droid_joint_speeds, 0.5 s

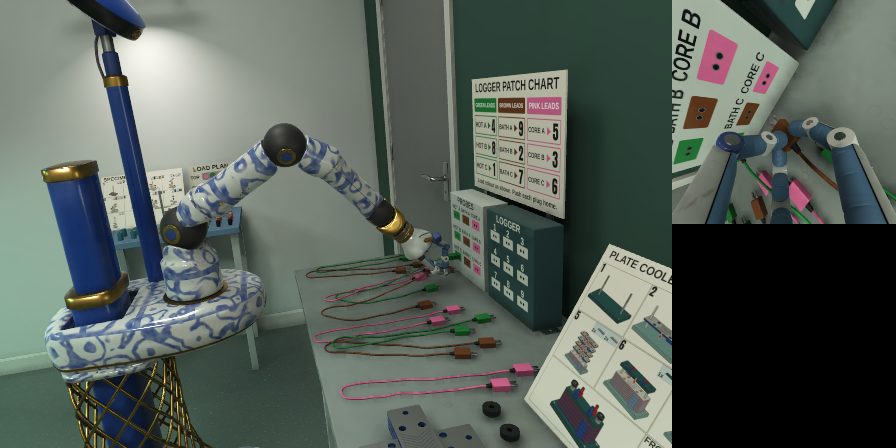R joints 27 53 37 97 64 -21 96, 724 -6 56, 69 0 -73, -73 0 -69, 10, tips 0 -4 139, 17 4 145, -17 3 145. Torso joints 527. Base. Camera 256 -1191 547, 14 95 -26, 98 -18 -10

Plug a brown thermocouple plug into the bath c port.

[-0.14, 0.09, -0.03, -0.19, 0.08, -0.04, -0.06, 0.95, 0.000, -0.004, 0.003, -0.002, 0.001, -0.002, 0.002, 0.001, -0.004, 0.000, 0.000, 0.000, 0.000]
